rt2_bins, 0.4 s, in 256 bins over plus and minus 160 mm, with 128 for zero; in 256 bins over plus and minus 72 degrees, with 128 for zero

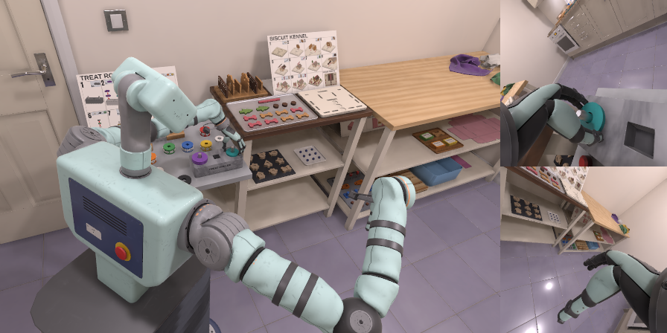R 430 -499 267, 0 0 -100, 100 0 0, 81, tips 13 -10 103, 18 89 104, 3 90 105. L 645 108 68, -3 -2 -100, -34 94 -1, 51, tips 13 -6 104, 20 -69 105, 5 -70 105. Base. Camera -288 -478 942, 67 35 -65, 52 -85 8

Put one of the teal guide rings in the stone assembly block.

0 128 128 128 128 128 128 0 128 128 128 128 128 128 128 128 128 128 128 128 128 128 128 92 128 133 128 129 124 128 128 125 128 128 128 128
